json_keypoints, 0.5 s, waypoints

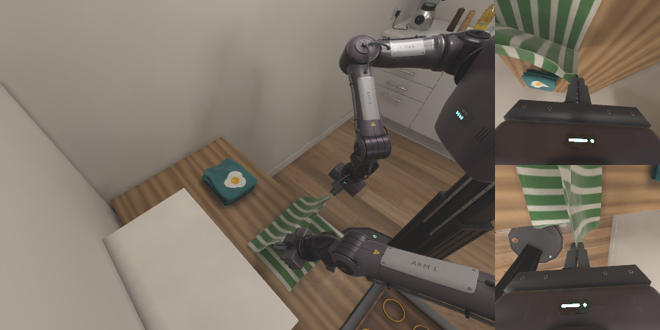R 387 -34 978, 15 -16 -98, 67 -71 21, 2. L 612 185 979, 53 -33 -78, 53 85 0, 2. Base. Camera 684 489 1725, 4 -66 -75, -100 -2 -3
{"right": {"points": [369.0, -15.8, 1095.7, 379.5, -26.6, 976.1, 394.1, -42.3, 980.8]}, "left": {"points": [548.9, 224.6, 1073.4, 618.0, 194.5, 979.3, 606.5, 176.0, 979.3]}, "base": [0.0, 0.0, 0.000]}

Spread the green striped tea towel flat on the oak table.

{"right": {"points": [343.1, 14.5, 1051.8, 356.2, 1.3, 932.9, 369.5, -12.9, 937.6]}, "left": {"points": [532.0, 256.6, 1032.4, 594.7, 223.1, 935.2, 582.9, 206.9, 935.2]}, "base": [0.0, -0.1, 0.000]}
